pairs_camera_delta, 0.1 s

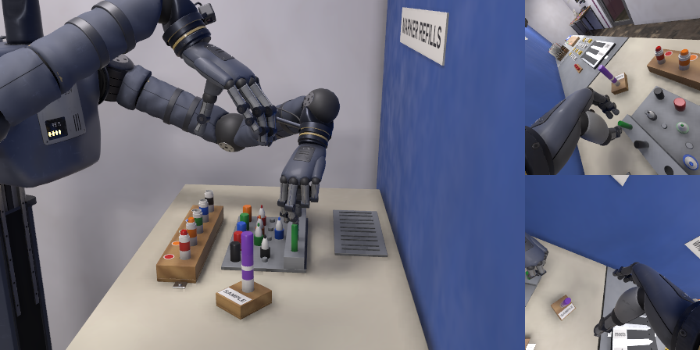R -43 -66 840, 1 95 31, 92 12 -38, 96, tips 15 -12 123, 21 106 124, 4 106 125, -13 107 122, -28 104 102. L 63 75 1086, 1 95 30, 41 -28 87, 20, tips 15 -29 125, 24 -64 126, 7 -65 125, -9 -40 66, -21 -38 59. Base. Camera 517, -1 -95 -31

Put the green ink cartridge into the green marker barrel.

L: position x=+0 y=+6 z=+2 grip=+1 thumb thumb_x=+0 thumb_y=+0 thumb_z=+0 index index_x=+0 index_y=+0 index_z=+0 middle middle_x=+0 middle_y=+0 middle_z=+0 ring ring_x=+0 ring_y=+0 ring_z=+0 little little_x=+1 little_y=+0 little_z=-1 | base forward=+0 left=+0 turn_left=+0.0
